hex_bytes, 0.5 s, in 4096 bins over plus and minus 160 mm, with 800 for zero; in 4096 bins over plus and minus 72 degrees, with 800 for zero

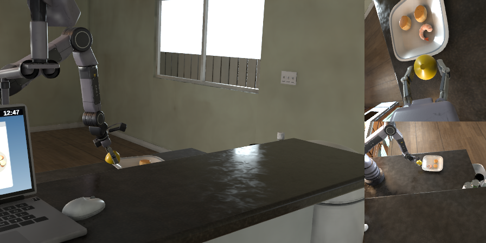R -253 456 1646, 26 82 50, 49 33 -80, 52. Camera 544, 1 19 98, 100 -4 0

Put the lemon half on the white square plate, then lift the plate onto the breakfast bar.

B5F5C6B0E87C7F04AA87D
